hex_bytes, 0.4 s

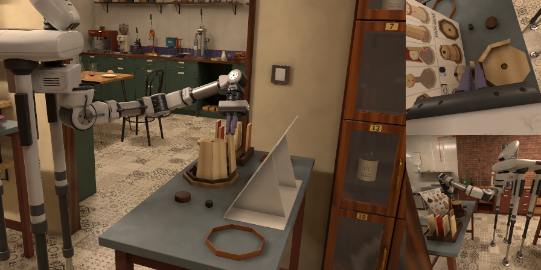R 115 386 1410, -13 81 -57, -92 11 37, 9. Base. Camera 587, 1 27 96, 100 -3 0

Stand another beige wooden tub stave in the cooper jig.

7E085682B7C87EE7E3FFF800800800
